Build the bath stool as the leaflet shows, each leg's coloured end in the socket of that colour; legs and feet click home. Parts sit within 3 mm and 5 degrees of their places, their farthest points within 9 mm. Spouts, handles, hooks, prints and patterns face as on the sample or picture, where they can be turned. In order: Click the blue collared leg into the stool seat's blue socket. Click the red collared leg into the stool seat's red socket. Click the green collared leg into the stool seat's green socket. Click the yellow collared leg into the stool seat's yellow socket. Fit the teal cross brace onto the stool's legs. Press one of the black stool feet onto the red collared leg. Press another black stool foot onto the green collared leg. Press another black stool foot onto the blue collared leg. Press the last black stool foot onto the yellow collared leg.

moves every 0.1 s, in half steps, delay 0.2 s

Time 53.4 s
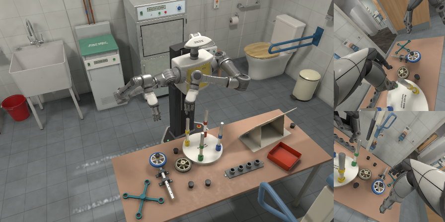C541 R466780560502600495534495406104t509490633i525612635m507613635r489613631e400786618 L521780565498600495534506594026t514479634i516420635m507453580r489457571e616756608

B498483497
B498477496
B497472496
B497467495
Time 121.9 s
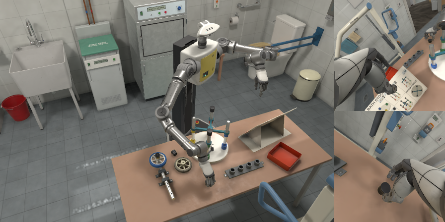C541 R550862481502600495534495406050t513518634i525584635m507585635r489585632e479789565 L641763590501600495486505599041t512489634i516410635m507453580r489456571e686745686

R501518504t501504500i500495500m500495500r500495500e513520504
R501510504t501504500i500495500m500495500r500494500
R498502502t501504500i500495500m500495500r500494500
Rt501504500i500495500m500495500r500494500
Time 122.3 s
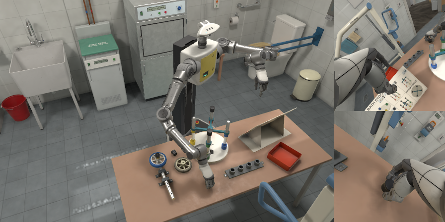C541 R551867482502600495534495406039t514523634i525578636m507578635r489578632e481793566 L641763590501600495486506599041t512489634i516410635m507453580r489456571e686745686

Rt501504500i500495500m500495500r500494500
Rt501504500i500495500m500495500r500494500
Rt500501500i500495500m499500500r500494500
Rt500499500i500494500m500501500r500494500
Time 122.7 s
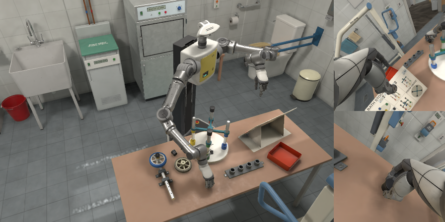C541 R550867481502600495534495406029t515527634i525571636m507573635r489570632e481793566 L641763590501600495486505599041t512489634i516410635m507453580r489456571e686745686

Rt500502500i500499500m500499500r500497500
Rt502518495i499492497m500494498
Rt503531490i498487495m500491497
Rt502526492
